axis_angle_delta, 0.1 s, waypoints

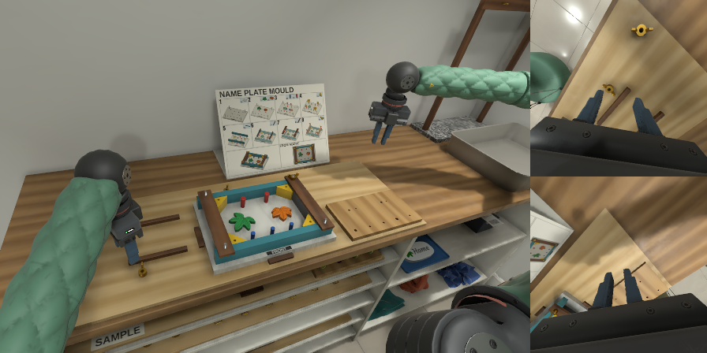R 683 -125 181, 0 0 -100, -47 -88 0, 19. L 514 662 96, 0 -1 -100, 90 43 0, 53. Camera 26 570 647, 73 -33 -60, -35 -93 9

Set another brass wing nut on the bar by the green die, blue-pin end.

right position: 0.0 -0.1 0.0
left position: -1.7 5.0 -0.9; rotation: 0.07 0.00 1.00 6.0
